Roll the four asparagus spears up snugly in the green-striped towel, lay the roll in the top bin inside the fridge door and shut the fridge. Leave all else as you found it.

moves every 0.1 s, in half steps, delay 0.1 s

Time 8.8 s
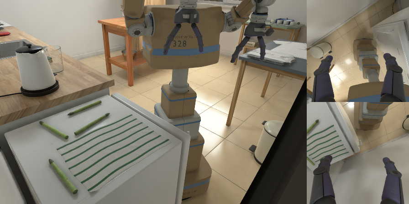C530 R534555443500600500595500530126t500426646i500574647e485489476 L606569463500600500405500470126t500575646i500426647e631495511

B517507536
B512505525
B506502513
B504500509
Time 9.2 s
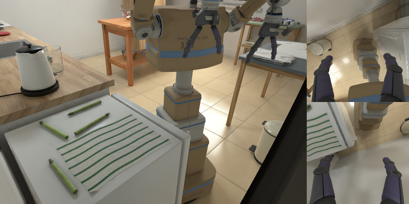C530 R548556437500600500592500539126t500426646i500574647e498489464 L618569464500600500408500461126t500575646i500426647e639495515

B509497518
B517494535
B526492551
B531491560
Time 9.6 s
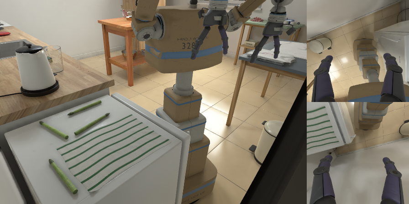C530 R556555433500600500589500546126t500426646i500574647e504489456 L624569465500600500411500454126t500575646i500426647e641495516

B532490561
B529491557
B523493546
B514496528
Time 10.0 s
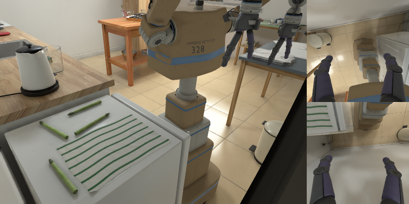C530 R577556421500600500579500561126t500426646i500574647e521489436 L638569464500600500421500439126t500575646i500426647e646495519

hold
hold
hold
hold
